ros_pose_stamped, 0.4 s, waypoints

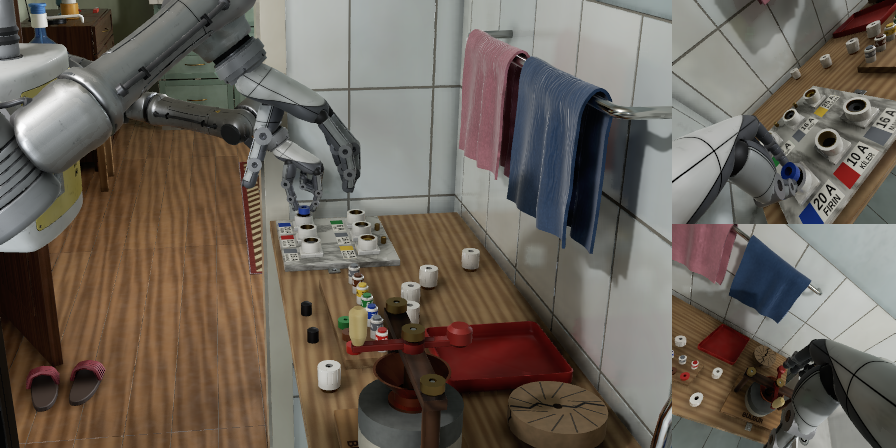R 536 -288 1169, 0 0 -100, 100 0 0, 104, tips 9 -10 133, 25 112 135, 7 113 135, -11 113 131. L 478 526 848, 0 0 -100, -100 9 0, 10, tips 15 -32 134, 17 -69 136, 7 -48 67, -11 -47 60. Base. Camera 625 -1321 1492, -4 94 -35, 100 4 0
right_pose: {position: {x: 0.5363, y: -0.2884, z: 1.1685}, orientation: {x: -0.707, y: -0.707, z: 0.001, w: 0.001}}
right_gripper: {position: 0.1037}
right_thumb: {thumb_x: 0.0088, thumb_y: -0.0099, thumb_z: 0.1331}
right_index: {index_x: 0.0249, index_y: 0.1122, index_z: 0.1349}
right_middle: {middle_x: 0.0065, middle_y: 0.1127, middle_z: 0.1353}
right_ring: {ring_x: -0.0114, ring_y: 0.1131, ring_z: 0.1313}
left_pose: {position: {x: 0.4780, y: 0.5263, z: 0.8479}, orientation: {x: -0.674, y: 0.739, z: 0.000, w: 0.001}}
left_gripper: {position: 0.0104}
left_thumb: {thumb_x: 0.0155, thumb_y: -0.0320, thumb_z: 0.1343}
left_index: {index_x: 0.0169, index_y: -0.0689, index_z: 0.1358}
left_middle: {middle_x: 0.0073, middle_y: -0.0484, middle_z: 0.0673}
left_ring: {ring_x: -0.0107, ring_y: -0.0469, ring_z: 0.0601}
base: {forward: 0.0000, left: 0.0000, turn_left: 0.000}

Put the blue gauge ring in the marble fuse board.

right_pose: {position: {x: 0.5362, y: -0.2885, z: 1.1685}, orientation: {x: -0.707, y: -0.707, z: 0.001, w: 0.001}}
left_pose: {position: {x: 0.4774, y: 0.5270, z: 0.8419}, orientation: {x: -0.674, y: 0.739, z: 0.000, w: 0.001}}
left_gripper: {position: 0.0000}
left_thumb: {thumb_x: 0.0164, thumb_y: -0.0443, thumb_z: 0.1313}
left_index: {index_x: 0.0185, index_y: -0.0569, index_z: 0.1326}
left_middle: {middle_x: 0.0073, middle_y: -0.0484, middle_z: 0.0672}
left_ring: {ring_x: -0.0106, ring_y: -0.0469, ring_z: 0.0600}
base: {forward: 0.0000, left: -0.0001, turn_left: 0.000}
